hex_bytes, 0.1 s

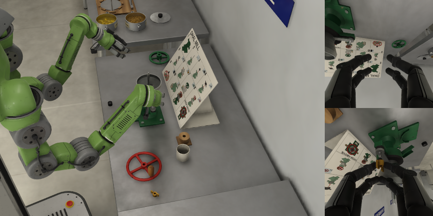R -24 1104 1151, 14 71 68, -98 0 20, 12, tips 19 -10 146, 18 18 147, -18 6 144, -18 -6 144. L -170 1041 1417, 65 71 28, -39 0 92, 34, tips 18 25 146, 18 -25 146, -18 -25 147, -18 25 147. Base. Camera 1290, 1 71 70, 100 -1 0

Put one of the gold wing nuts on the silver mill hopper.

800800800800800800FF88007C381980084D81B8008498258007C1826800800800800800800BA3800800800800800800800800800800800800800800800
